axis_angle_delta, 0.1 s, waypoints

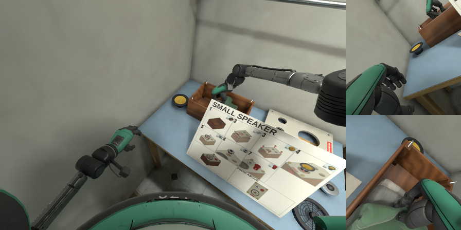R 577 -266 98, -19 -27 -94, 56 76 -33, 2, tips 13 32 126, 26 46 124, 6 51 125, -10 43 56, -22 42 51. L 367 166 85, 39 -15 -91, -84 35 -42, 46, tips 15 -17 124, 21 -77 125, 4 -77 125, -13 -77 121, -27 -79 109. Base. Head 0 50. Camera 88 -11 627, 62 1 -79, 0 -100 -1

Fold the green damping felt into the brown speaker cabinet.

right position: 1.0 1.3 -0.9; rotation: 0.65 -0.76 -0.04 1.4; gripper: 0.0; thumb: 0.6 3.5 -1.4; index: -0.6 -1.1 -0.5; middle: -0.2 -1.4 -0.8; ring: 0.0 0.0 0.0; little: 0.0 0.0 0.0
left position: 0.1 0.0 0.0; rotation: -0.06 0.09 -0.99 0.9; gripper: 4.6; thumb: 0.0 0.0 0.0; index: 0.0 -0.1 0.1; middle: 0.1 0.0 0.0; ring: 0.0 0.0 0.0; little: 0.0 0.0 0.0
base: 0.0 0.0 0.0
head: -0.2 -0.4
